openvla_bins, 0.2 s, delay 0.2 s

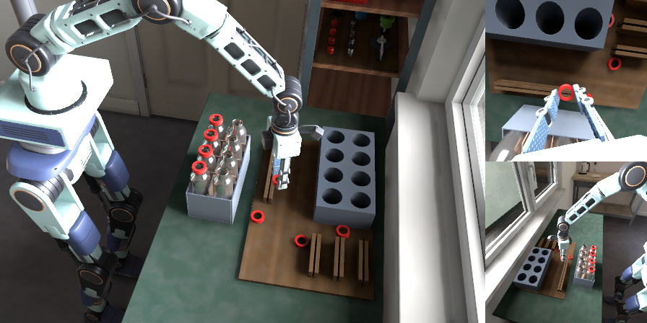R 99 39 1298, 0 67 75, 22 73 -65, 35. Base. Camera 1101, 1 -66 -75

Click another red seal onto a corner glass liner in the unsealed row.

106 116 103 128 128 128 47 128 128 128
